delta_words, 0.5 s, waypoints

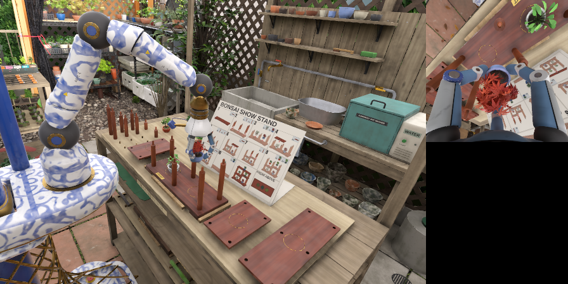R -20 462 784, 1 100 0, 46 0 89, 38, tips 0 -26 146, 23 13 146, -24 14 146. Base. Camera 640, 4 46 89, 100 -8 0

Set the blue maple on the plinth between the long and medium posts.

R right 6 down 87 near 30 tipaway 0 close 14t500510496i488493495m512493495 B500500500
